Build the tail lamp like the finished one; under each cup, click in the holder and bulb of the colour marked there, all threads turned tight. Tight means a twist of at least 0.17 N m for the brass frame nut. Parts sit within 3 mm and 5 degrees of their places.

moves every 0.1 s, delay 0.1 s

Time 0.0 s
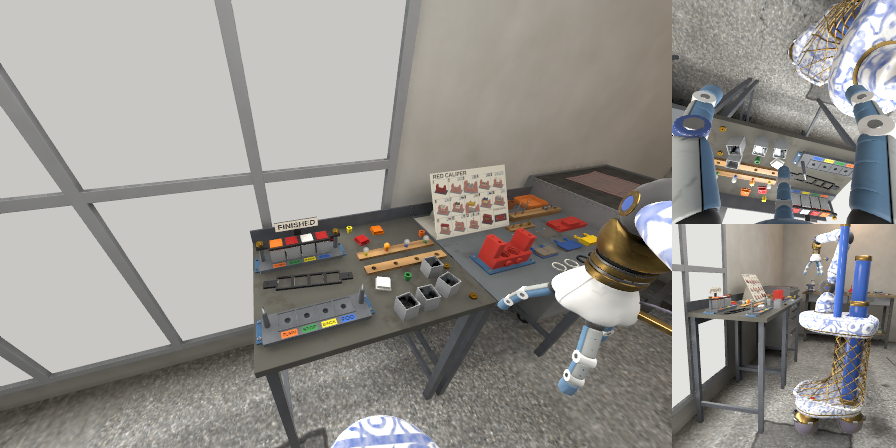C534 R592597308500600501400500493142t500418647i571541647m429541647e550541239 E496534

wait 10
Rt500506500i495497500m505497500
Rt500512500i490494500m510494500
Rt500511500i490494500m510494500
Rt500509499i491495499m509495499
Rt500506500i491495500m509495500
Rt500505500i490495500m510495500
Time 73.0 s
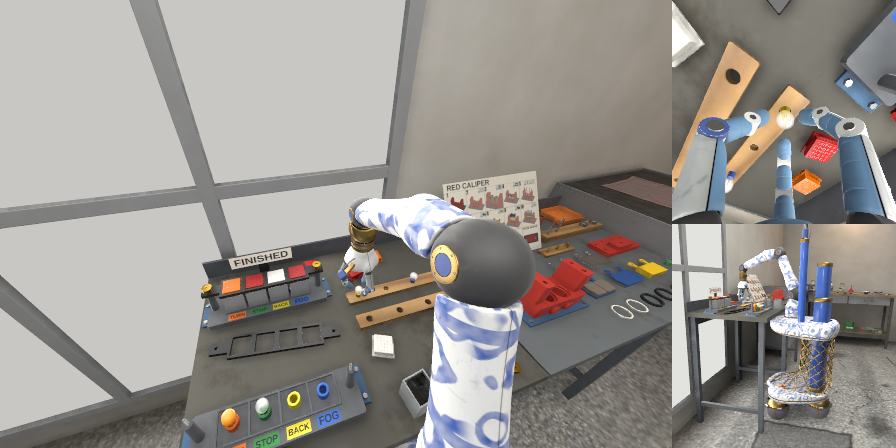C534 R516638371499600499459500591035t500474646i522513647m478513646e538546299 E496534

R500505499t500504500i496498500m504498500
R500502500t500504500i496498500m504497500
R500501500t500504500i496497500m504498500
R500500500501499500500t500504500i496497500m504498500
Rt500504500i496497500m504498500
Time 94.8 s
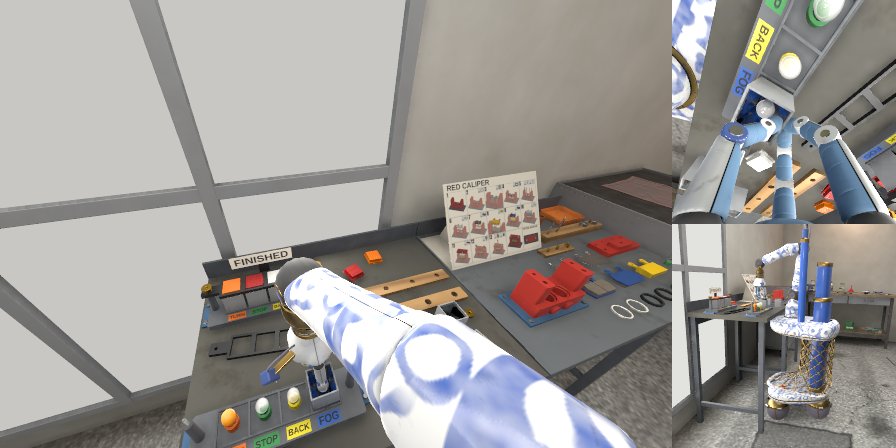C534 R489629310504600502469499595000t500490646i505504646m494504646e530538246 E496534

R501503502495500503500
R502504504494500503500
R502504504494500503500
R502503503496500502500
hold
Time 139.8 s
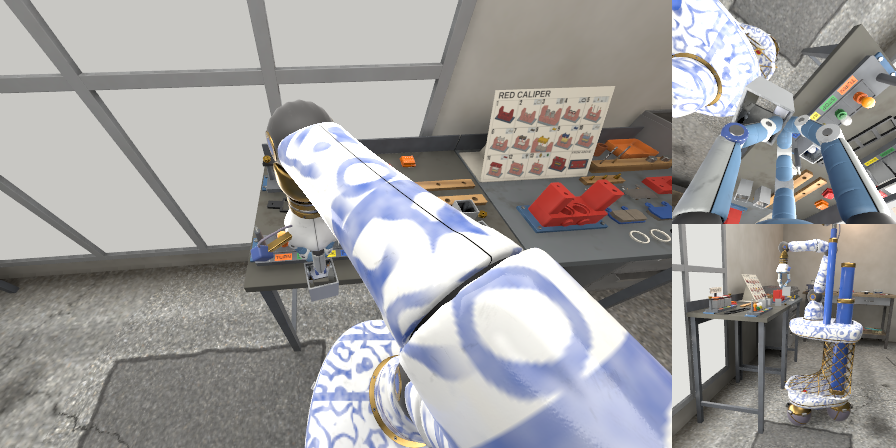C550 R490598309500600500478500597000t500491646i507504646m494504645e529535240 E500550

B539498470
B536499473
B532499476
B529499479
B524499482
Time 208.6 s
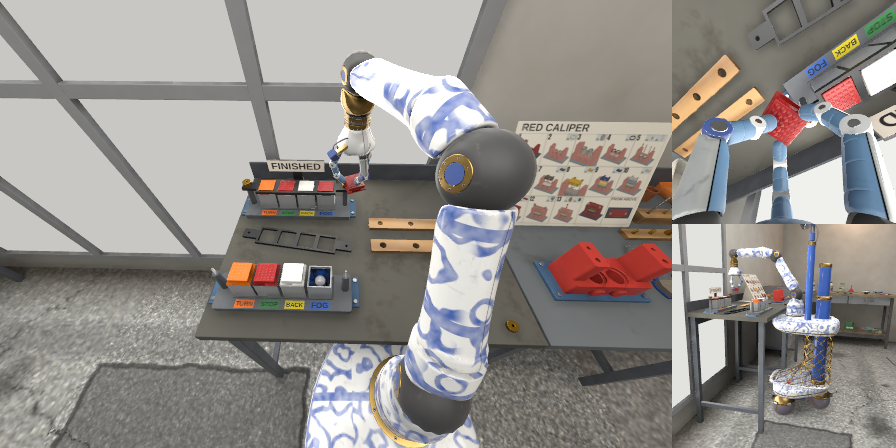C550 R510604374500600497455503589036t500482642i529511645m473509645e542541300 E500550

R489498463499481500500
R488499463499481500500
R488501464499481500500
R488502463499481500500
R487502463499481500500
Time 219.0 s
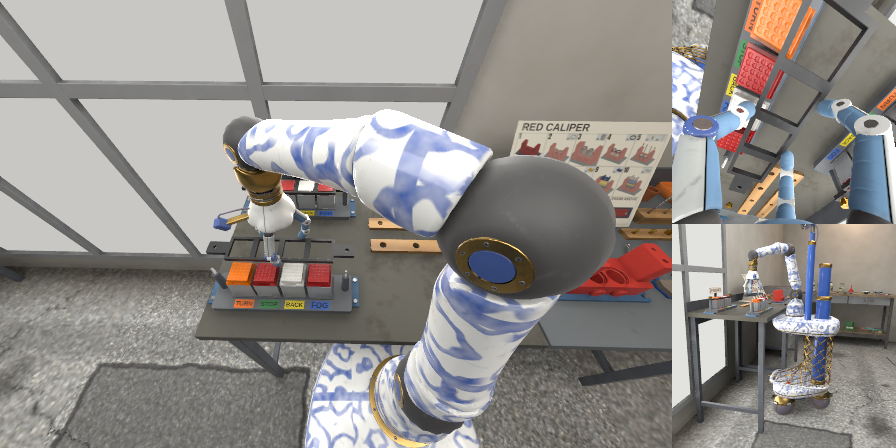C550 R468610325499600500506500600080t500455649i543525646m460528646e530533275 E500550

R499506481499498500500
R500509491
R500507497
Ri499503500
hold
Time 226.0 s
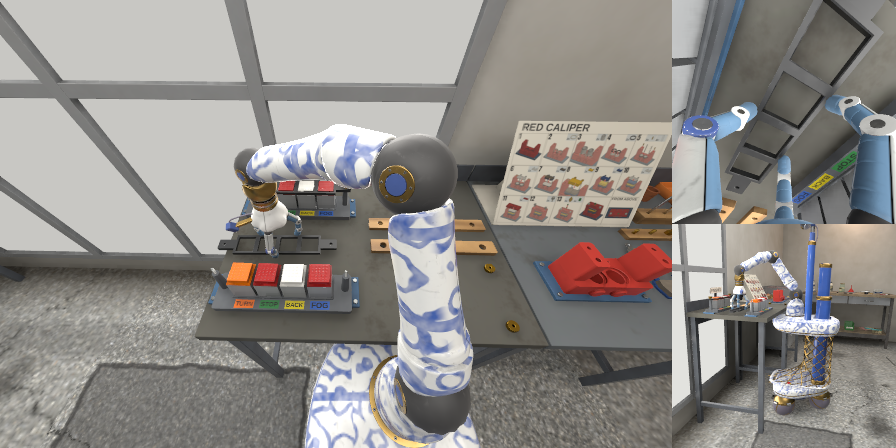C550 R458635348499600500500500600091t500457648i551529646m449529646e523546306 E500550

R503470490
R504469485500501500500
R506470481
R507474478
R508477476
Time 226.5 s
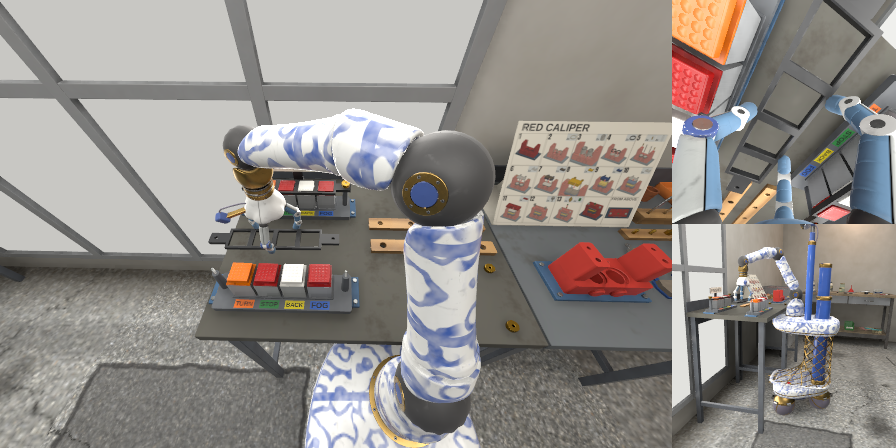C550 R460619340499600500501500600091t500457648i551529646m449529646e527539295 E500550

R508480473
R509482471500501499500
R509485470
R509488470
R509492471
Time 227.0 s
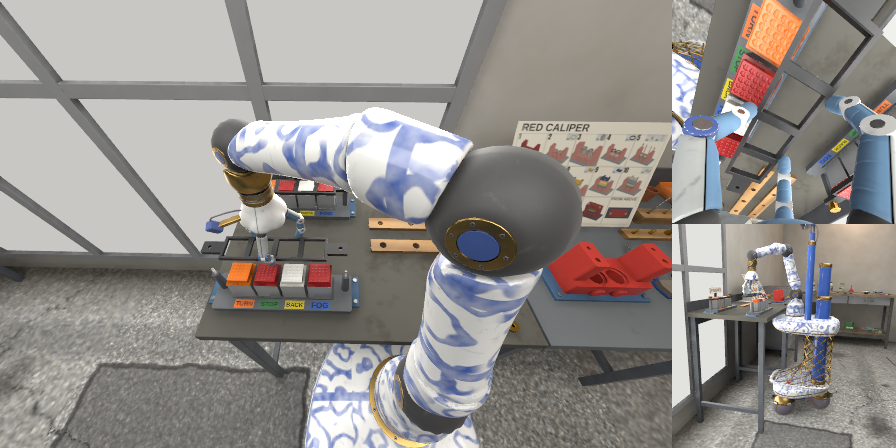C550 R464611326499600501502499600091t500457648i552529646m449529646e529534281 E500550

R509497473500501500500
R506504482
R503508490
R501506497
R501502499
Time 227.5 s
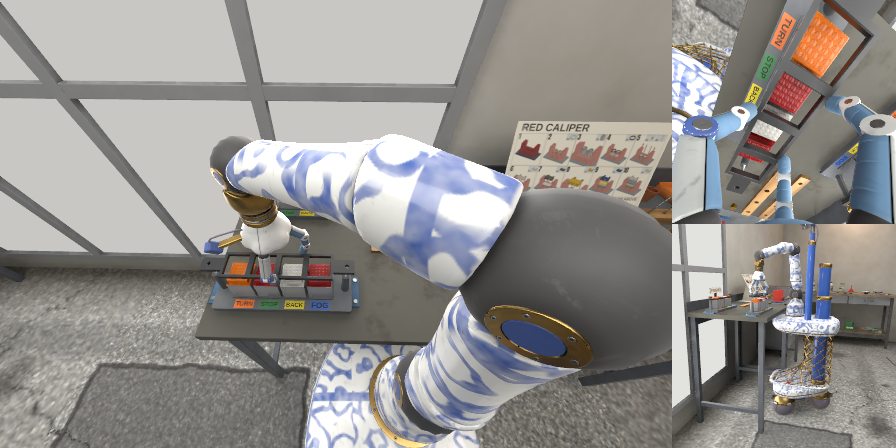C550 R467612316499600501502499600091t500457648i552529646m449529646e530532267 E500550

hold
hold
R500502501499500500500
R499505501
R499506501499500500500
R500505500
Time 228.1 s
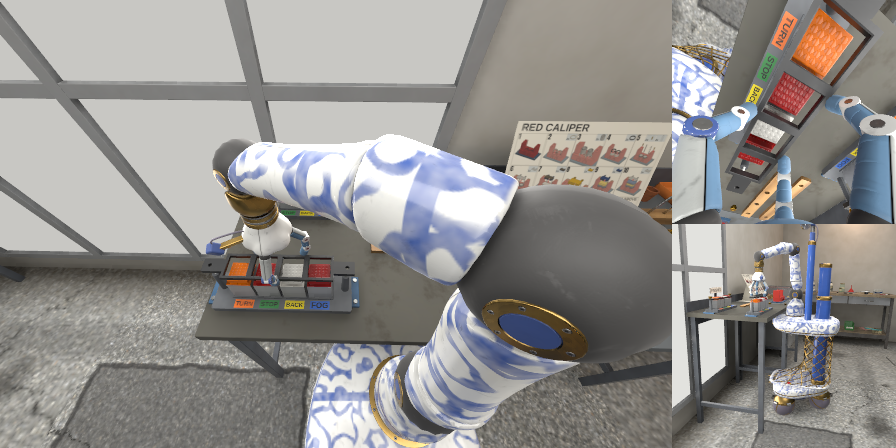C550 R467613317499600500502500600091t500457648i552529646m449529646e530532268 E500550

R501504500
R500505500
R500506500
R500508500
R500507499
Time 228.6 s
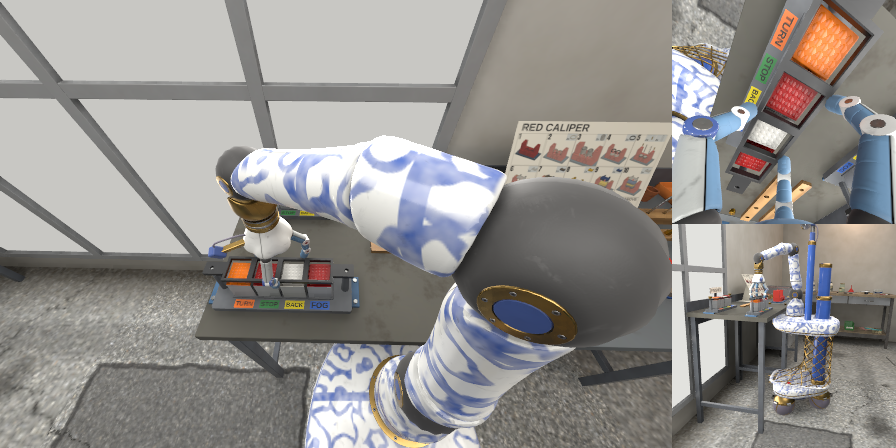C550 R467616317499600499502501600091t500457648i552529646m449529646e530532270 E500550

R500507500
R500507500
R501506500
hold
hold
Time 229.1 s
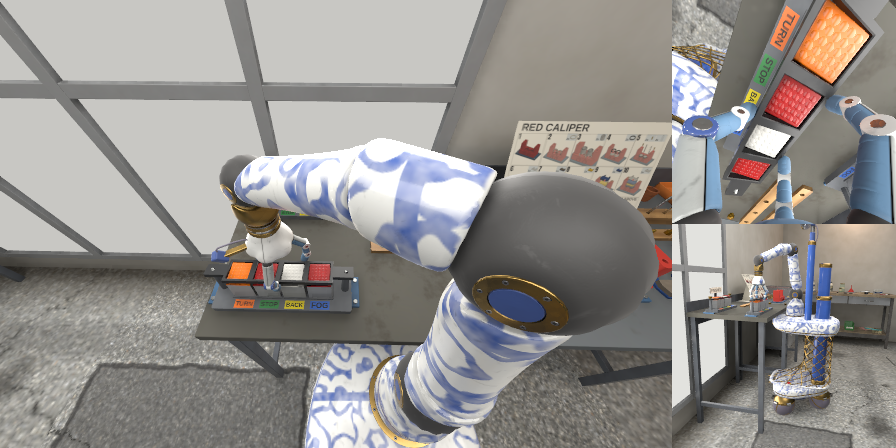C550 R467620316499600499502501600091t500458648i552529646m449530646e530532271 E500550

hold
Rt500503500i501498500m499498500
Rt500501500i499500500m500500501
Rt500499500i501501500m499501500
R500500500t500499500i502501500m498501500
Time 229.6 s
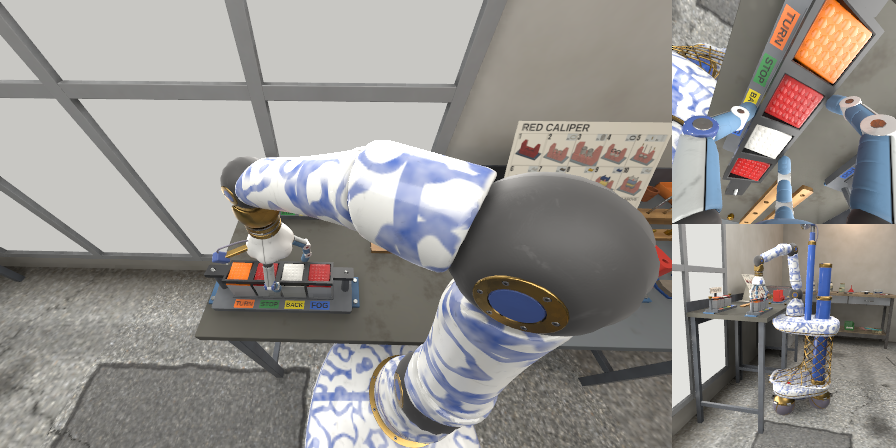C550 R467620316500600499502501600093t500456648i552530646m449531647e530532271 E500550

Rt500498500i503501500m497501500
Rt500497500i503501500m497501500
Rt500489499i506503500m495502500
Rt500487499i503502500m497501500
Ri501501500m499500500
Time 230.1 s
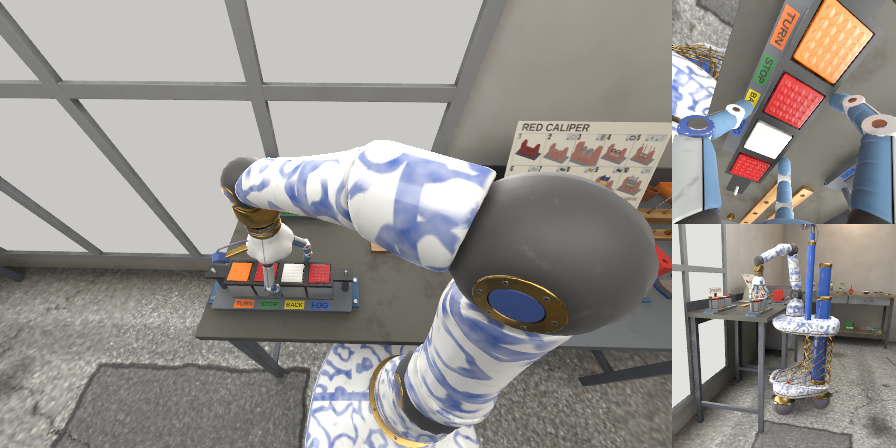C550 R467620316499600499502501600104t500449648i557533647m444532647e530532271 E500550

Ri498499500m502499500
Ri497498500m504498500
Ri496498500m504498500
Ri496497500m504497500
Ri496497500m503498500
Ri497498500
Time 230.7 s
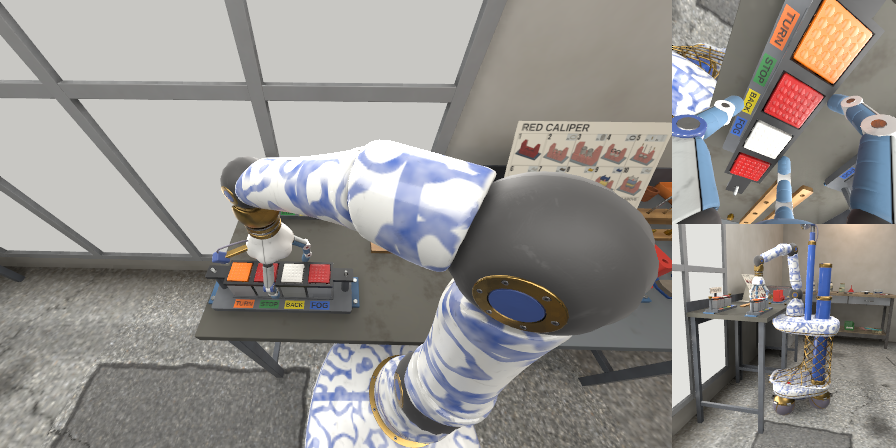C550 R467620316499600499502501600103t500442647i552530647m449530646e530532271 E500550

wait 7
Rm501499500
hold
hold
Rm501499500
Rm502499500
Rt500494499i505503500m495502500
Rt500492499i506504500m493504500
R500498500t500494500m492504500
R500495500m496502500
R500492500m499501500
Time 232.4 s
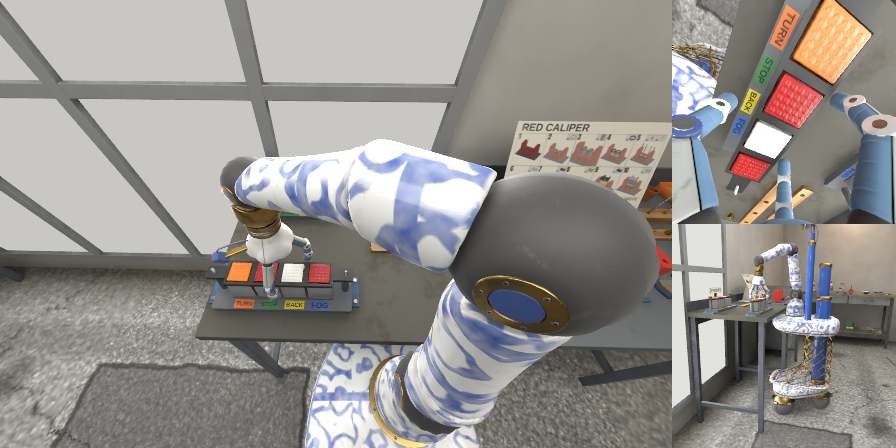C550 R467619316499600500502501600115t500434646i557533647m443533647e530532271 E500550

R500490500
R500491500
hold
hold
hold
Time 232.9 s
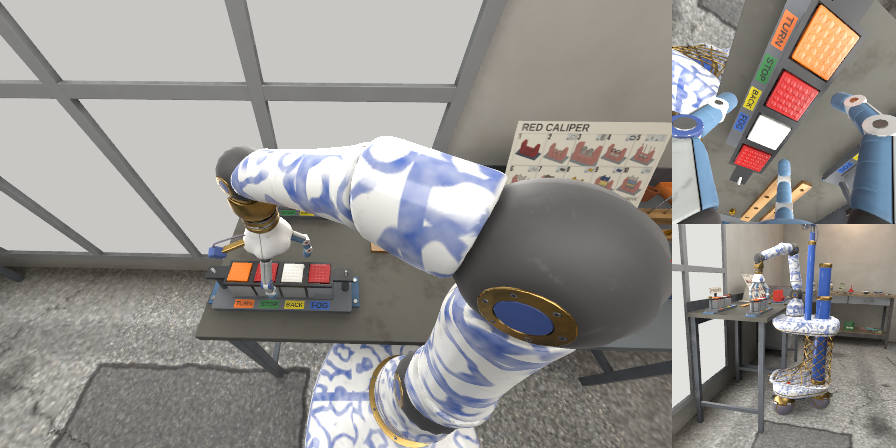C550 R467616316499600500502500600116t500434647i557533647m442533647e530532269 E500550

R506493502500498500500t500506500i495497500m505497500
R514487505500496500500t500512500i490494500m510494500
R527487509500492500500t500511500i489494500m511494500
R539490513500489500500t500507500i489494500m510494500
R548494515500486500500t500504500i489494500m511494500
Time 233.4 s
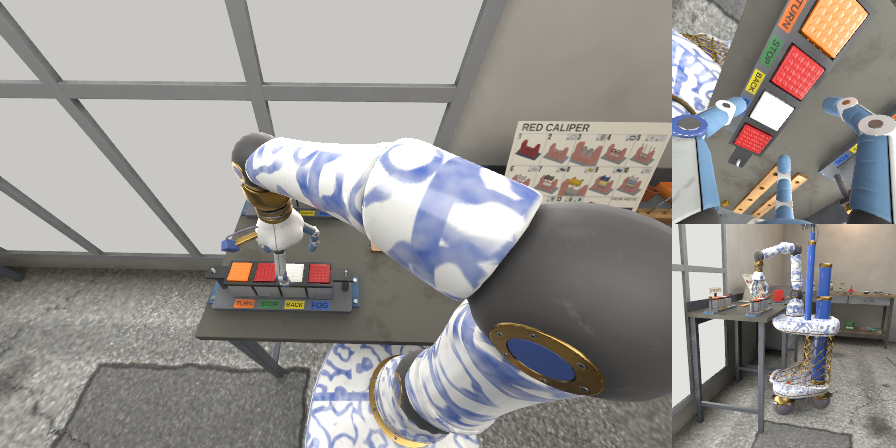C550 R475612319499600500494500600094t500445647i547528646m452528647e531531264 E500550

R554497514500484500500t500503500i490494500m510494500
R557500513500483499500t500505500i490494500m510494500
R558502511500482499500t500507500i490494500m510494500
R559504508500482499500t500511500i490494500m510494500
R559505505500482499500t500512500i496497500m509495500
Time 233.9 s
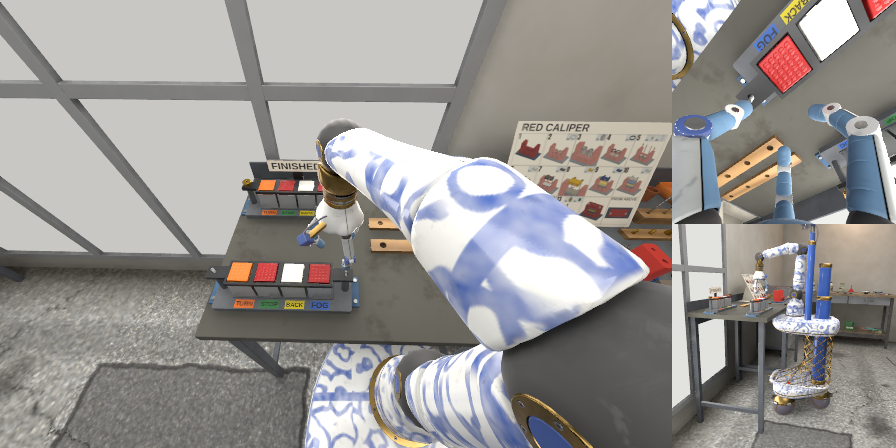C550 R506611327498600500462499593062t500455647i531518647m468518647e532532251 E500550

R559506501500481499500t500512500i496497500m504497500
R559507499500481498500t500505500i499499500m501499500e499501493
R559508496500481498500t500504499i492496498m506496498
R558509493500482499500t500503500i498499500m502499500
R557510489500481499500t500503499i498499499m503499499
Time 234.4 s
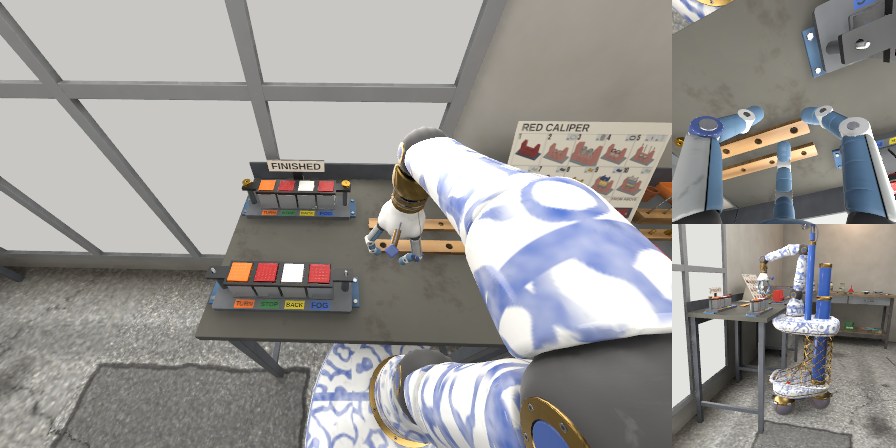C550 R534615327498600500436499577045t500466646i525515646m475514646e532532248 E500550

R556511486500481498500t500508498i493496498m507496498
R556511483500481498500t500501500i501500500m499500500
R555512481499482499500t500504499i495497499m504498499
R554512478499482499500t500499501i504503502m495503502
R552513475500482498500
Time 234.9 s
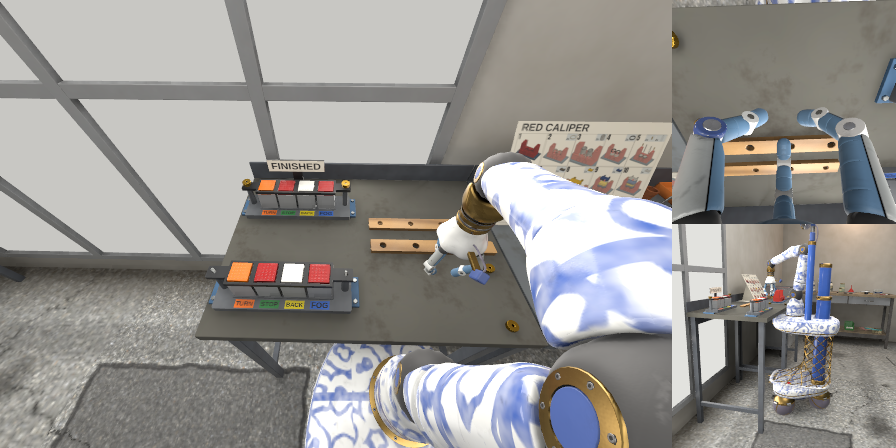C550 R565621317498600500413498549036t500471645i522512645m478513645e535532247 E500550

R550513473500482498500
R549514471500483499500
R548516469499483499500i501500500
R545516467499484498500
R538516470499486498500
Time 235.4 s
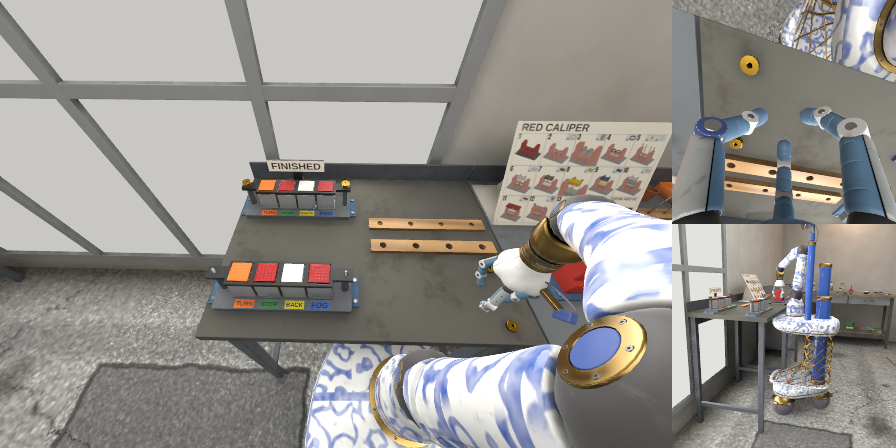C550 R588628304498600501403498523043t500470646i526515647m474515647e537532249 E500550

R532516475499489499500
R523516482499492499500
R515514488499495499500
R507508494
R503503498500499499500
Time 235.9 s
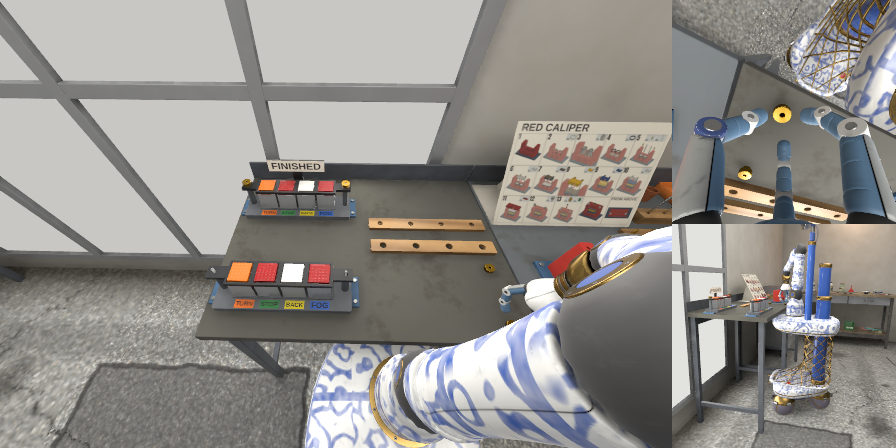C550 R601635294499600500400499508043t500470646i526515647m474515647e542531256 E500550

hold
hold
hold
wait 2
R500500501
hold
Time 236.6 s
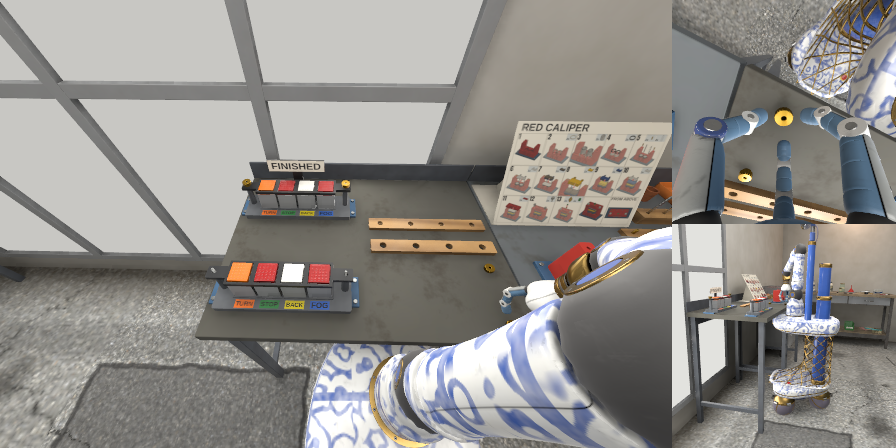C550 R601635294499600500400499507043t500470646i526515647m474515647e542531256 E500550

hold
hold
R501507500t500502500i497499500m503498500
R501514499500500499500t500504500i495497500m505497500
R501514500t500504500
R500510500t500504500i495497500m505497500
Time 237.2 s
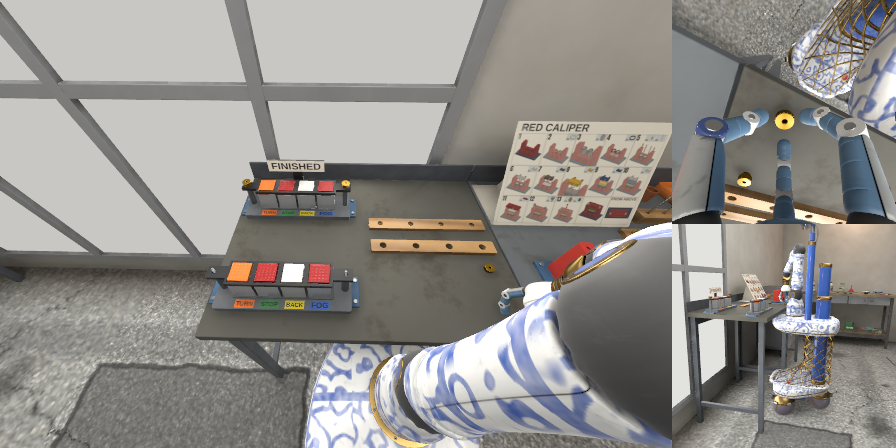C550 R601638294500600500400500507039t500472646i524514647m476514647e543531259 E500550

R500506500t500504500i495497500m505497500
R500503500t500504500i495497500m505497500
Rt500504501i495497500m505497500
Rt500504501i495497500m505497500
Rt500505500i495497500m505497500
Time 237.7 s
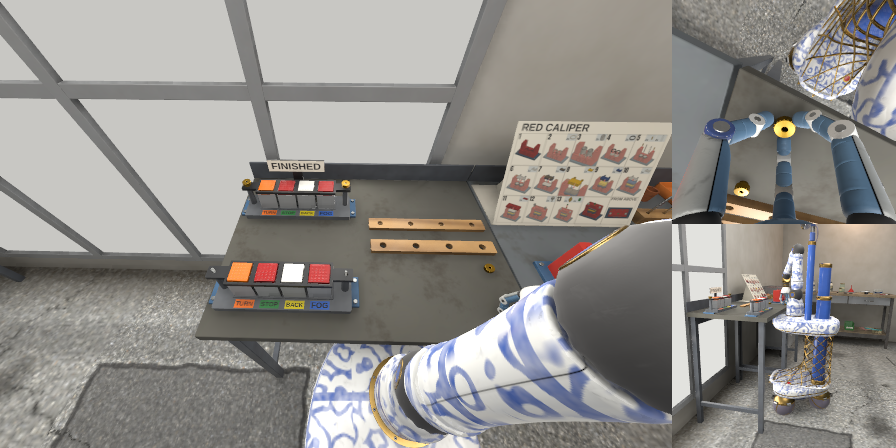C550 R601642294500600500400500507024t500478647i517510647m483510647e544531261 E500550

Ri499500499m501500499
Rt500506497i493496496m508496496
R500499500500499500500t500510495i486492492m514492492
R499494500t500513493i482489489m519489489
R496487502500498500500m518490490
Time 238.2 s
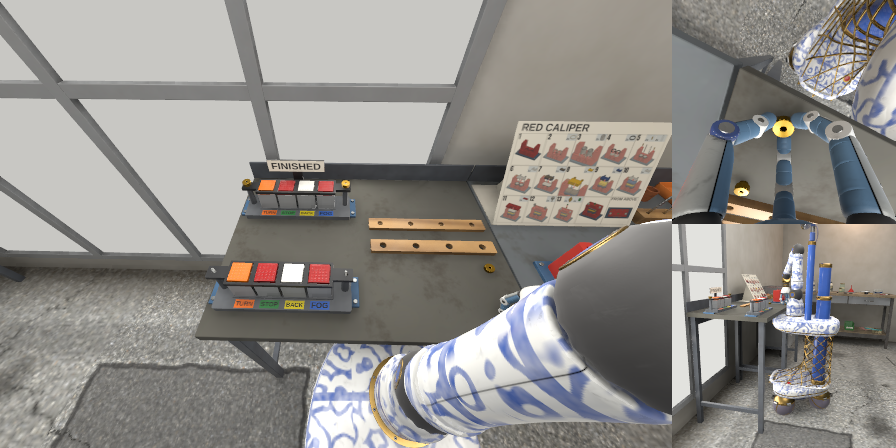C550 R601641294500600500400500507019t500481647i515509647m485509647e544531261 E500550

R487483505500496500500i483490490
R477482509500492500500
R465482512500488501500
R457481515500485501500e484505468
R451482516500484501500
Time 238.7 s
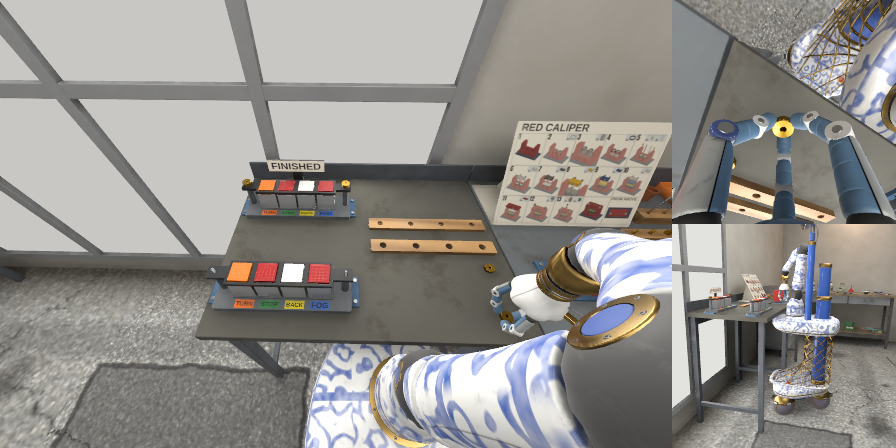C550 R590632298500600500400500493018t500482646i514508646m485508647e537533246 E500550

R449482517500483501500
R448484516500482501500
R447484515500482501500
R446485514500482502500
R446486514500482502500
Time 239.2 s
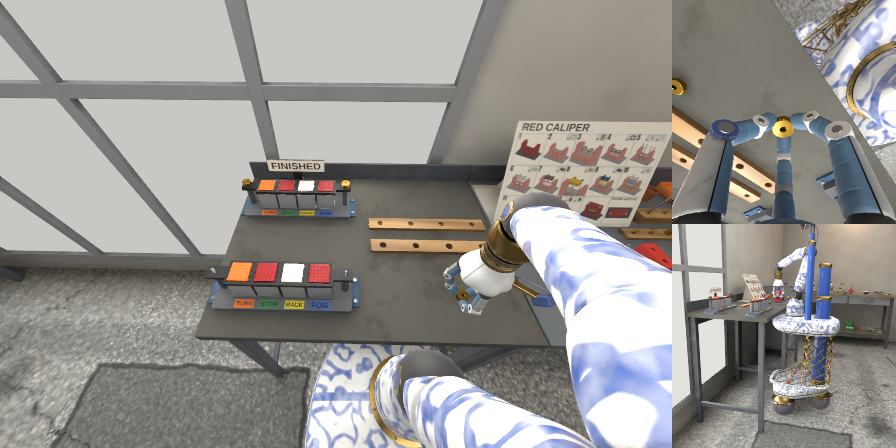C550 R566624305501600500406501466018t500482646i514508646m485508647e534535234 E500550

R447486514500482502500
R446486513500482502500
R445487512500482502500e504498504
R444488511500482501500
R444488511500482501500
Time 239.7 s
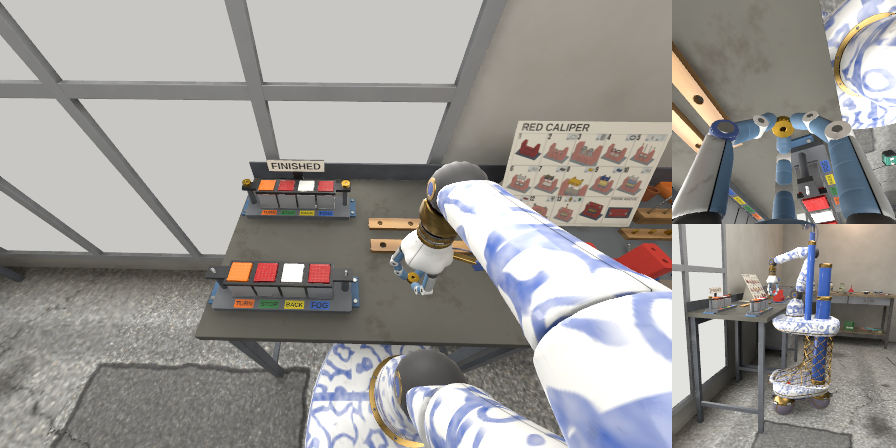C550 R535616312501600500424501435018t500482646i514508646m485508647e537536233 E500550

R444488510500481502500
R444489509500481502500
R444490508500482502500
R443490507500482502500
R443490506500482502500
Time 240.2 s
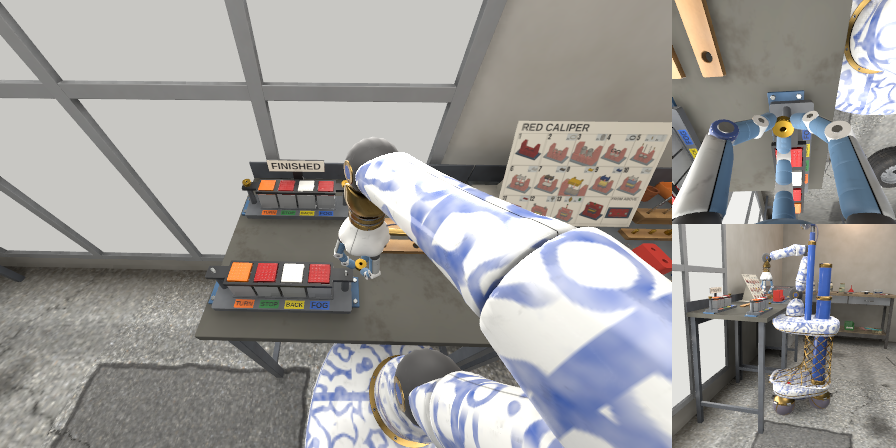C550 R506611316501600500449500414018t500482646i514508646m485508647e538533244 E500550

R443491505500481501500
R442492505500481501500
R441493504500481501500
R442494503500482502500
R442495502500482502500t500512495i483491491m518490490
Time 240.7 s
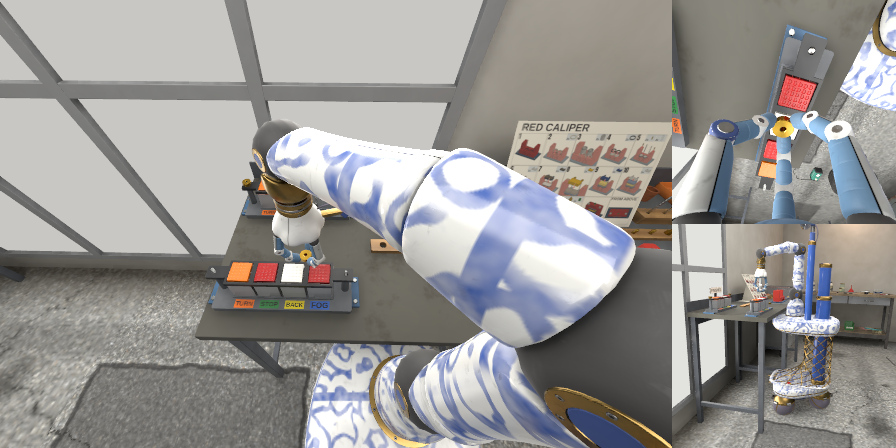C550 R480606317501600500477500403018t500482646i514508646m485508647e534531259 E500550

R442496501500481501500
R442498500500481501500
R442500499499482501500
R443503498499482501500
R446506498500483501500
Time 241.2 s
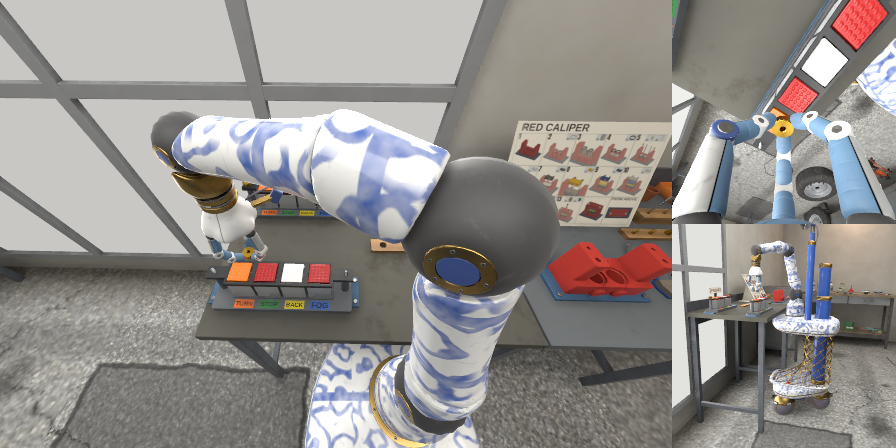C550 R450604317501600500509500400018t500482646i514508646m485508647e522535280 E500550

R456511497500486501500
R466515497500490501500
R480518499500494501500
R491517500
R498510500500499501500
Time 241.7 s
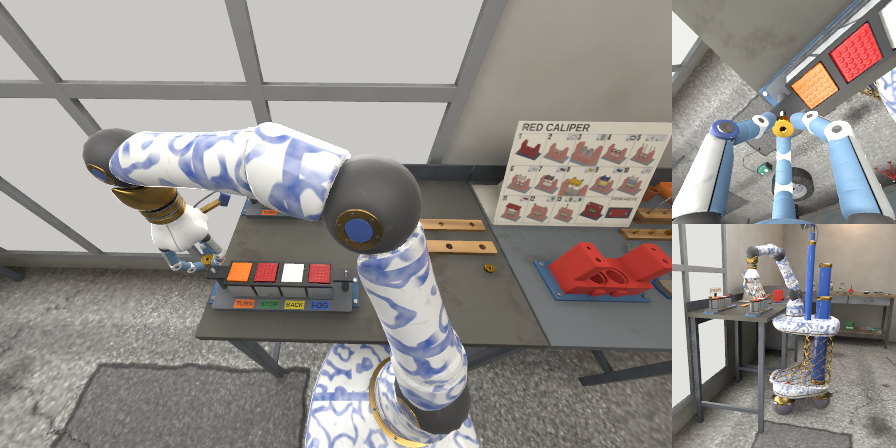C550 R430610316501600499531499405018t500481646i514508646m485508647e508543292 E500550

hold
R500500500
hold
hold
R501502499
R501504498
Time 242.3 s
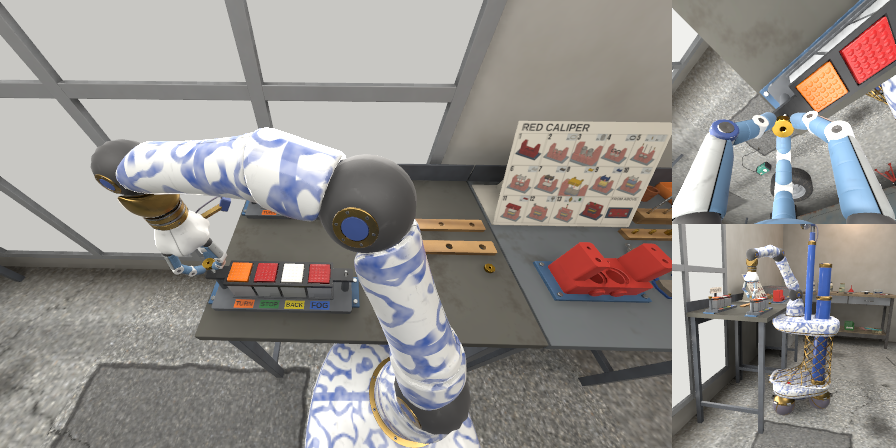C550 R430613316500600499531500405018t500481646i514508646m485508647e507543292 E500550

R500505498
R500504499
R500504500
R501504501
R500504500499500500500
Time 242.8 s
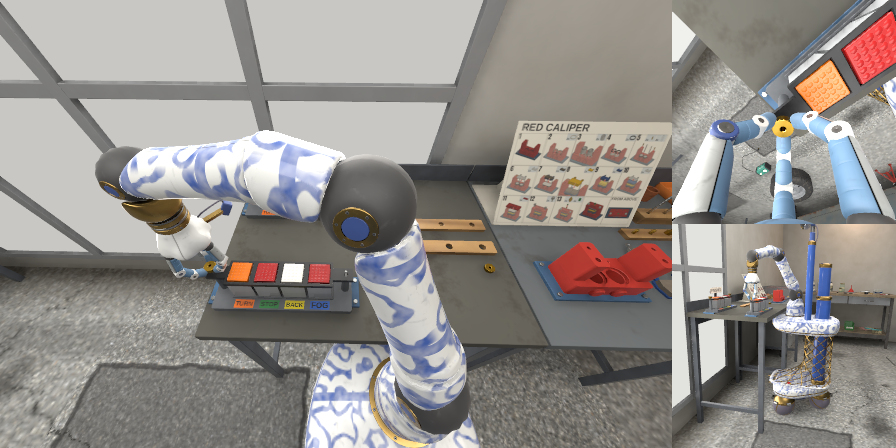C550 R430615315500600500531500405018t500481646i514508646m485508647e507543292 E500550

R500503500
hold
hold
R500501501500505500500t500515492i479489487m522489486
R500501501500514500500t500516492i478488486m523489485
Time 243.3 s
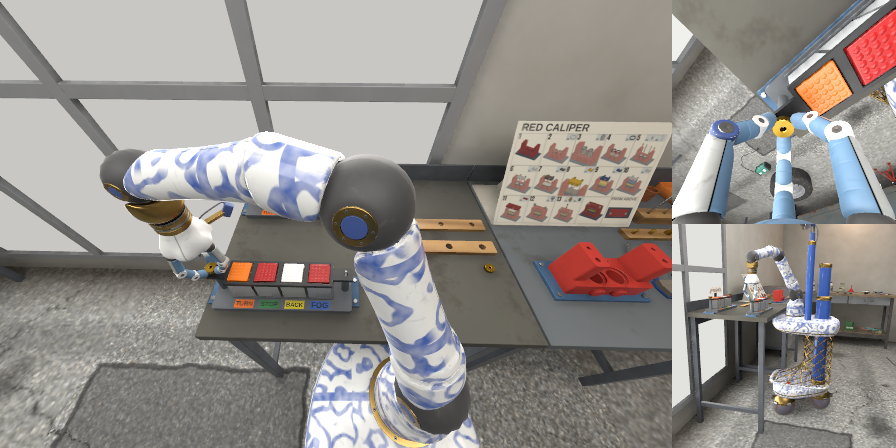C550 R430616315500600499531499405018t500482646i514509647m485508647e507543293 E500550

R500501501500531500500m523488485
R501500501501547500500
R501500501501555500500
R501500501500557500500
R501500501500557500500
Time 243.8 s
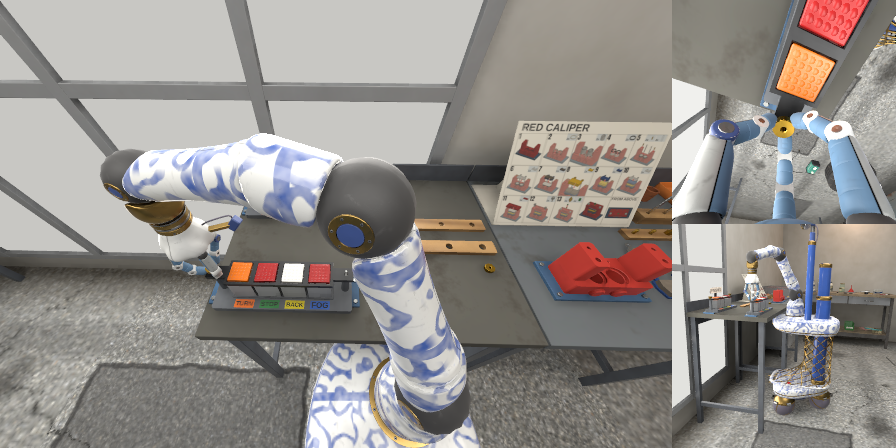C550 R430616315499600499472499404018t500482646i515508646m486509646e507543290 E500550

R501500501500556500500
R501500501500556500500i477489486m521486486
R501500501500557500500
R501500501500557499500
R501500501500557499500
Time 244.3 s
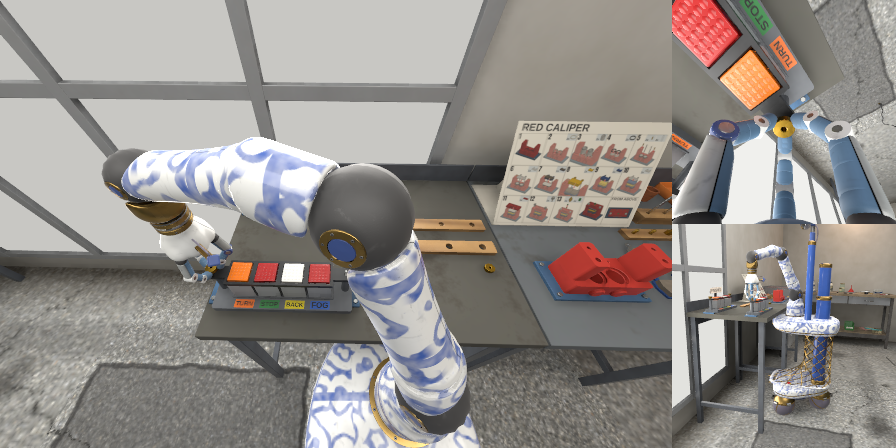C550 R430616315499600499404499472018t500483646i515509646m486509646e505542286 E500550

R501500500500556500500
R501500500501556500500
R501500500500556500500
R501500500500557500500
R501500500500556500500
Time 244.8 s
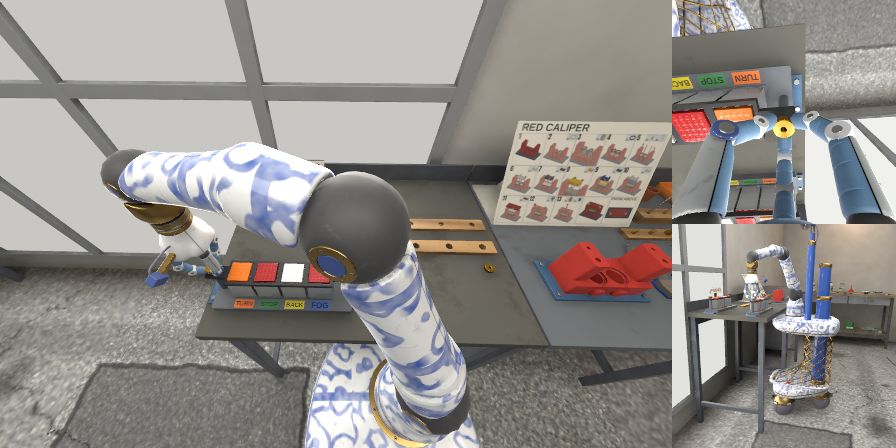C550 R430617315499600499426500567018t500482646i515509646m486509646e504541283 E500550

R501500500500556499500
R501500500500556500500
R501500500500556500500
R501500500500556500500
R501500500500556499500
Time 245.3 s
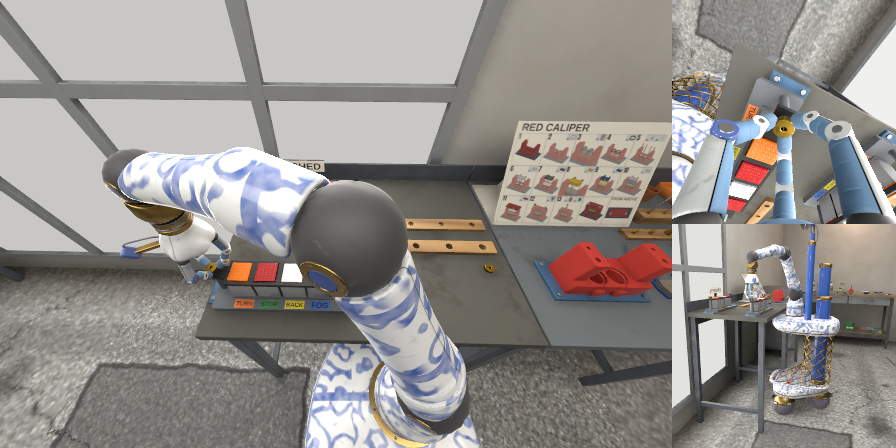C550 R430617315499600499517501599018t500482646i515509646m486509646e502541280 E500550

R501499500500556500500
R500500500500556500500
R500500500500556500500
R500499500500556499500
R500499500501556499500
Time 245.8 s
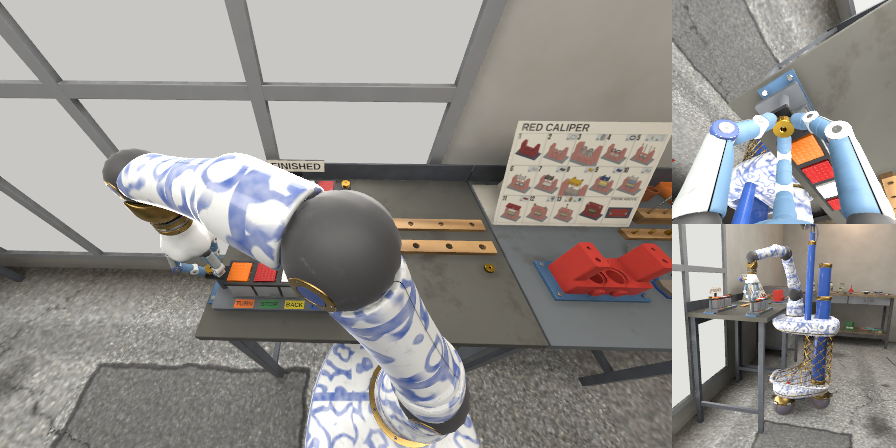C550 R430617315499600498593501538018t500482646i514508646m486508646e501541277 E500550

R500500500501552500500
R501499501500533500500
R501499501500513500500
hold
hold
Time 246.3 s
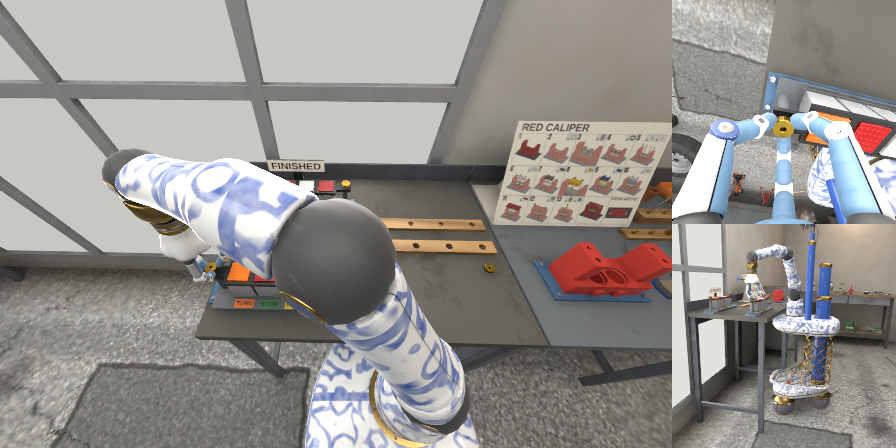C550 R430617315500600499595500469018t500482646i514509646m485508646e500542275 E500550

R500499501500498500500t500512495i483491490m518490490
R500499500500495500500t500504498i494497497m506497497
R500499500500489500500t500499500i501500500m500501500
R500499500500481500500t500499500i501500500m499501500
R500500500500467500500t500498500i502500500
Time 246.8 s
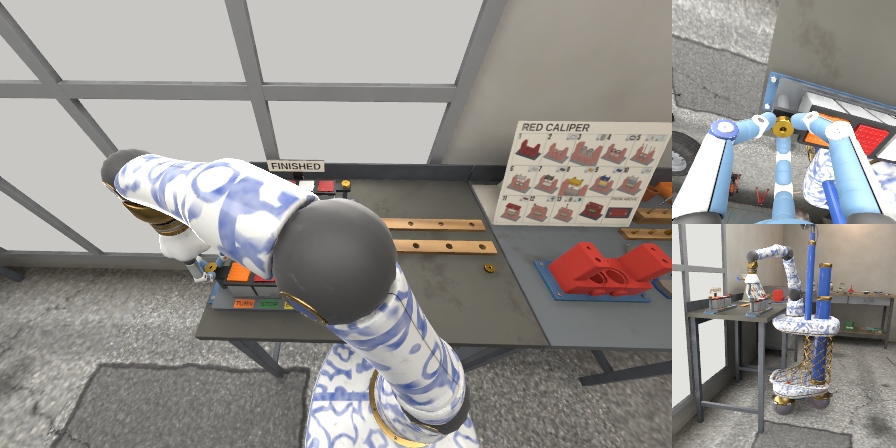C550 R430617315500600499597500476020t500481646i515510647m484509647e500542275 E500550

R501500500500454500500t500498500i502501500m499501500
R501500501500447500500t500495499i505502499m496503499
R500500500499445500500t500495500i505502500
R500500500499446500500t500497500
R500500500500446500500t500500501
